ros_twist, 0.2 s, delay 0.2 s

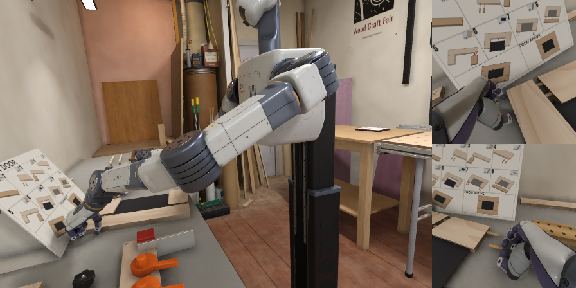R 643 -359 4, 15 56 -82, 99 -8 13, 0, tips 17 36 106, 19 54 108, 6 44 65, -10 42 57, -21 41 52. L 685 -51 15, -2 -34 -94, -100 8 0, 19, tips 15 -23 124, 15 -70 125, 6 -43 74, -10 -40 66, -22 -39 60. Base. Camera 432 679 386, -25 -95 -18, -96 27 -8

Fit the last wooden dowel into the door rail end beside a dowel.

right_twist: {linear: {x: 0.006, y: 0.025, z: 0.000}, angular: {x: 0.00, y: 0.00, z: 0.00}}
right_gripper: {position: 0.000}
right_thumb: {thumb_x: 0.000, thumb_y: 0.000, thumb_z: 0.000}
right_index: {index_x: 0.000, index_y: 0.000, index_z: 0.000}
right_middle: {middle_x: 0.000, middle_y: 0.000, middle_z: 0.000}
right_ring: {ring_x: 0.000, ring_y: 0.000, ring_z: 0.000}
right_little: {little_x: 0.000, little_y: 0.000, little_z: 0.000}
left_twist: {linear: {x: -0.001, y: -0.007, z: 0.000}, angular: {x: 0.00, y: 0.00, z: 0.00}}
left_gripper: {position: 0.019}
left_thumb: {thumb_x: 0.000, thumb_y: 0.000, thumb_z: 0.000}
left_index: {index_x: 0.000, index_y: 0.000, index_z: 0.000}
left_middle: {middle_x: 0.000, middle_y: 0.000, middle_z: 0.000}
left_ring: {ring_x: 0.000, ring_y: 0.000, ring_z: 0.000}
left_little: {little_x: 0.000, little_y: 0.000, little_z: 0.000}
cmd_vel: {linear: {x: 0.000, y: 0.000}, angular: {z: 0.00}}
